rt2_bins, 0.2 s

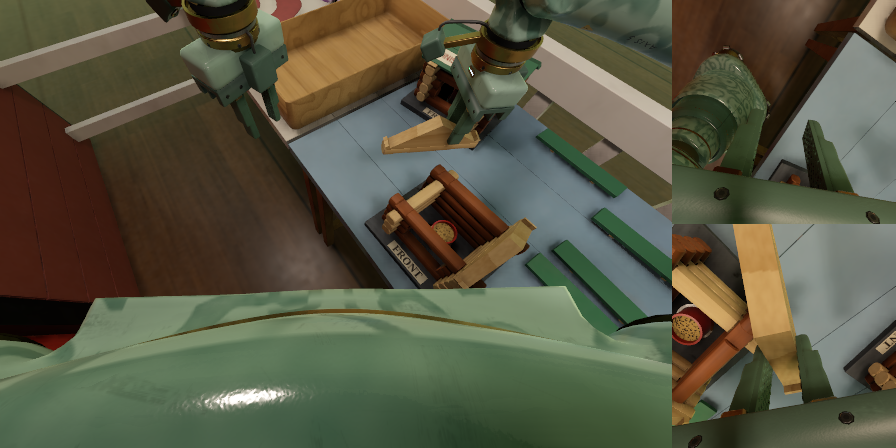R 438 -215 1011, 0 -1 -100, 100 7 0, 22. L 428 107 1050, 0 0 -100, 76 -65 0, 36. Base. Camera 133 -1 1326, 39 -1 -92, -3 -100 0

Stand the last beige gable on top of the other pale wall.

0 114 131 131 128 129 157 255 128 128 128 128 128 128 172 128 128 128
